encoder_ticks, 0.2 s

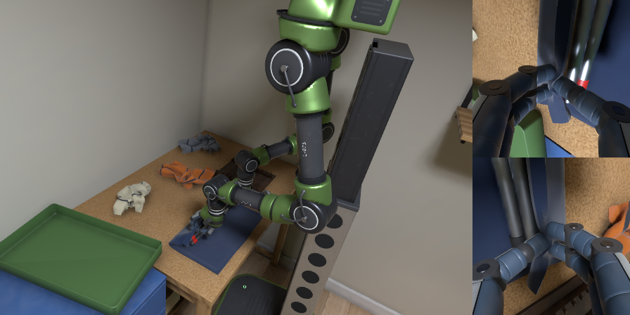R joints -50 -20 100 4 -82 57, 302 -49 70, 57 -8 -82, 81 -11 57, 0, tips 0 -11 144, 12 3 146, -12 3 147. L joints -16 -27 104 1 -82 8, 333 160 70, 57 -8 -81, -81 11 -58, 0, tips 0 11 144, 12 -4 147, -12 -4 147. Torso joints 816. Base. Camera -34 956 939, 25 -81 -52, -92 -37 13
1479,1820,3182,2096,1112,2702,0,0,-11,144,12,3,146,-12,3,147,1871,1740,3233,2057,1120,2136,0,0,11,144,12,-4,147,-12,-4,147,816,0,0,2048

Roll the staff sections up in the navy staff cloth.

1461,1816,3173,2089,1132,2718,0,0,8,134,12,-13,138,-12,-12,138,1870,1732,3225,2057,1139,2135,0,0,-9,134,12,11,138,-12,13,138,816,0,0,2048
